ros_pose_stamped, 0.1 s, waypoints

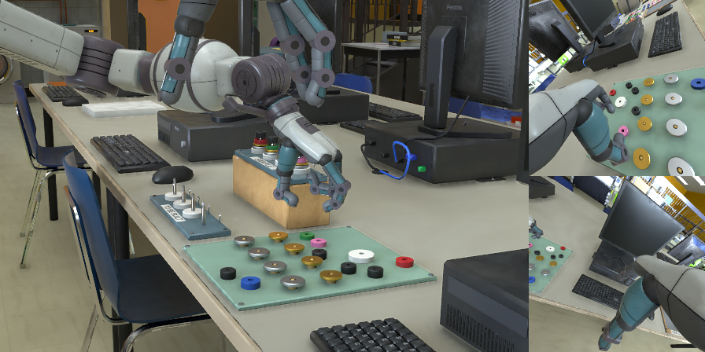R 585 -420 342, 0 0 -100, 100 0 0, 119, tips 21 -14 152, 30 130 154, 6 130 155. L 790 62 70, 2 -1 -100, -71 70 -2, 30, tips 24 -23 135, 24 -93 136, 9 -54 93. Base. Camera 459 -1159 428, 19 95 -23, 98 -20 1
right_pose: {position: {x: 0.5851, y: -0.4198, z: 0.3421}, orientation: {x: 0.707, y: 0.707, z: -0.001, w: 0.000}}
right_gripper: {position: 0.1190}
right_thumb: {thumb_x: 0.0213, thumb_y: -0.0136, thumb_z: 0.1519}
right_index: {index_x: 0.0299, index_y: 0.1296, index_z: 0.1536}
right_middle: {middle_x: 0.0057, middle_y: 0.1302, middle_z: 0.1545}
left_pose: {position: {x: 0.7903, y: 0.0618, z: 0.0699}, orientation: {x: -0.385, y: 0.923, z: -0.010, w: 0.005}}
left_gripper: {position: 0.0305}
left_thumb: {thumb_x: 0.0244, thumb_y: -0.0229, thumb_z: 0.1346}
left_index: {index_x: 0.0243, index_y: -0.0935, index_z: 0.1363}
left_middle: {middle_x: 0.0088, middle_y: -0.0541, middle_z: 0.0928}
base: {forward: 0.0000, left: 0.0000, turn_left: 0.000}

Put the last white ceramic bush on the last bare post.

right_pose: {position: {x: 0.5854, y: -0.4194, z: 0.3421}, orientation: {x: 0.707, y: 0.707, z: -0.001, w: 0.000}}
left_pose: {position: {x: 0.8281, y: 0.0178, z: 0.0649}, orientation: {x: -0.361, y: 0.932, z: -0.015, w: 0.008}}
left_gripper: {position: 0.0310}
left_thumb: {thumb_x: 0.0244, thumb_y: -0.0230, thumb_z: 0.1346}
left_index: {index_x: 0.0241, index_y: -0.0930, index_z: 0.1356}
left_middle: {middle_x: 0.0088, middle_y: -0.0541, middle_z: 0.0929}
base: {forward: 0.0002, left: -0.0005, turn_left: 0.000}
